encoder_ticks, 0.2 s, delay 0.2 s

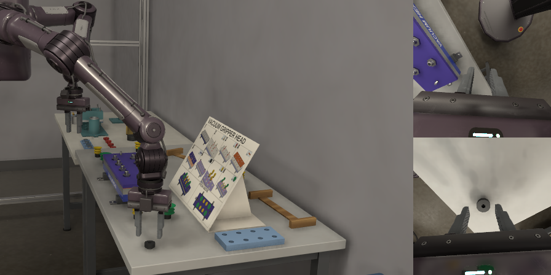R joints 72 63 -122 59 -43 15 34, 414 -564 46, 0 0 -100, 87 -50 0, 48. L joints 97 23 -121 129 -64 -12 70, 286 79 194, 0 0 -100, -86 52 0, 30. Torso joints 930. Base. Camera 80 -1871 640, 34 91 -23, 94 -34 4
2869,2770,658,2722,1558,2220,2440,48,3151,2315,675,3514,1324,1910,2842,30,930,0,0,2048

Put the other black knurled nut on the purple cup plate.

2806,2723,666,2650,1603,2248,2450,48,3151,2315,674,3515,1324,1909,2842,30,930,0,0,2048
